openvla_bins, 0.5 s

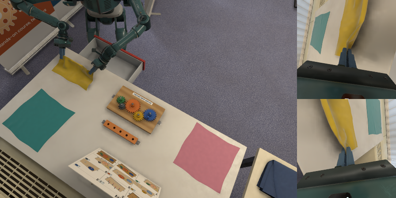R -607 -293 1331, -17 94 29, -32 22 -92, 3. L -391 -179 1287, -72 59 37, 30 -23 93, 3. Base. Camera 1955, 6 -43 -90

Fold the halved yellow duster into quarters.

136 120 144 128 128 128 0 135 119 144 128 128 128 12 128 128 128
